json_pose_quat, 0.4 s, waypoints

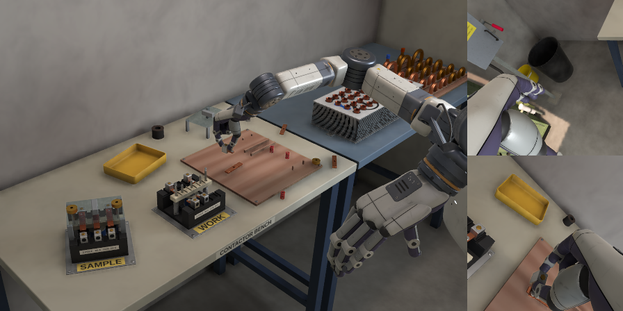R 608 -450 122, 2 -3 -100, 72 -69 4, 5, tips 15 33 123, 16 61 124, 6 45 63, -10 42 56, -22 42 51. L 526 337 390, 0 0 -100, -100 0 0, 96, tips 15 12 123, 21 -106 124, 4 -106 125, -13 -107 122, -28 -104 102. Base. Camera 836 895 904, -16 -84 -51, -99 17 3
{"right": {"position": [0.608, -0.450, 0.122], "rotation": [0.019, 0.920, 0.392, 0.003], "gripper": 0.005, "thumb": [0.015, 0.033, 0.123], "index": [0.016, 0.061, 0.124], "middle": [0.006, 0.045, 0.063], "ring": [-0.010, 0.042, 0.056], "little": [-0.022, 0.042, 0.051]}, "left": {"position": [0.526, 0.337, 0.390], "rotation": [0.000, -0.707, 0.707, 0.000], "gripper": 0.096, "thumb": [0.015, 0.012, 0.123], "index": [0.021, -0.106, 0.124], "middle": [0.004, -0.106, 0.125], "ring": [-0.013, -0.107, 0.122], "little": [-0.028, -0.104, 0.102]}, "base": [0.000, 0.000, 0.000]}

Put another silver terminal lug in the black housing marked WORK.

{"right": {"position": [0.745, -0.378, 0.134], "rotation": [0.024, 0.952, 0.305, 0.003], "gripper": 0.000, "thumb": [0.016, 0.044, 0.120], "index": [0.018, 0.052, 0.121], "middle": [0.006, 0.045, 0.062], "ring": [-0.010, 0.042, 0.057]}, "left": {"position": [0.527, 0.337, 0.390]}}
